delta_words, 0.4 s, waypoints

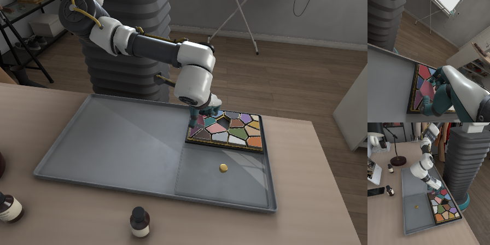R 71 484 509, 0 100 0, 48 0 88, 23, tips 17 20 107, 17 72 108, 6 45 63, -10 42 56, -21 41 52. Base. Camera 544, 4 70 72, 100 -5 0

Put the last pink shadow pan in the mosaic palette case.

R right 75 down 6 away 29 cw 18 close 15t500506498i501494498m500500500r500500500l501500500 B500500500
